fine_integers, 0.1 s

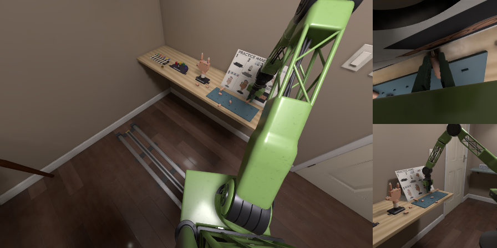R 800 -212 7, -5 5 -100, -69 -73 0, 18. Base. Camera 12 203 725, 57 7 -82, 12 -99 0
80021,-21195,714,-28919,11513,1021,1820,0,0,0

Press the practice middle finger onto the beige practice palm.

80022,-21192,739,-28919,11513,1003,0,5,6,1
